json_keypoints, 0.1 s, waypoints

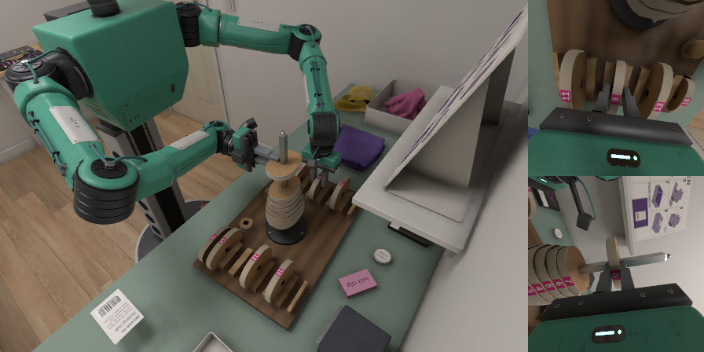R 596 -8 277, 100 0 0, 0 0 100, 15. L 638 162 86, 0 -1 -100, -100 0 0, 24. Base. Camera 931 -480 776, -46 57 -69, 82 57 -7
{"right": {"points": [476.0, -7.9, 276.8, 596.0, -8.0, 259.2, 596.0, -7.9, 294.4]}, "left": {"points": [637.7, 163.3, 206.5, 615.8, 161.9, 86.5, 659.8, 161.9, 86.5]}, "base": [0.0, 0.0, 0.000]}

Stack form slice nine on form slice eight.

{"right": {"points": [475.5, -8.7, 227.7, 595.3, -8.0, 212.1, 595.7, -8.0, 239.9]}, "left": {"points": [637.3, 162.9, 207.3, 616.4, 161.8, 87.1, 660.5, 161.7, 87.6]}, "base": [0.1, -0.4, 0.000]}
